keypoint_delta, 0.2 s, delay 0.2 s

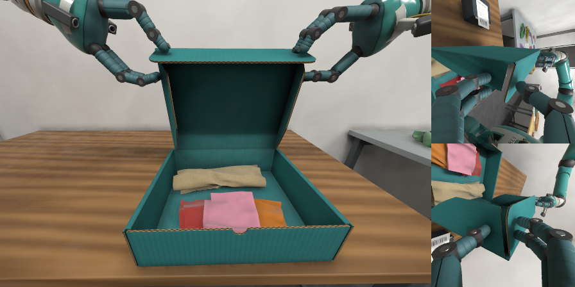R 168 -32 306, -88 46 9, -46 -83 -32, 38, tips 0 -29 145, 12 28 146, -12 23 146. L -108 -31 295, 87 48 11, 50 -85 -17, 37, tips 0 28 145, 12 -26 146, -12 -25 146. Base. Head 0 24. Camera 1073, 0 40 91, 100 0 0

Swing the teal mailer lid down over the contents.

R498508490502503503498498495t500498500i500502500m500498500 L501505491502497495498503501t500500500i500497501m500497500 B500500500
